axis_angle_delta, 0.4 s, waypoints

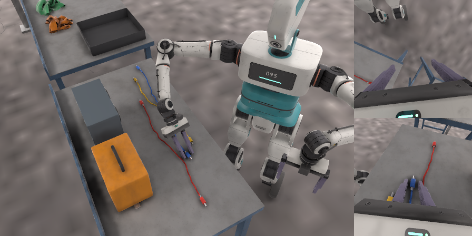R 488 -252 877, 30 60 -74, 89 -45 0, 36. L 516 242 1041, 0 0 -100, 0 100 0, 128. Base. Camera 1212 156 2093, -56 -35 -75, -48 88 -5

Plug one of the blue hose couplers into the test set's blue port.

right position: 0.0 0.1 -0.1; rotation: -0.86 -0.25 -0.45 0.2; gripper: 0.0
left position: 0.0 0.0 0.0
base: 0.0 0.0 0.0
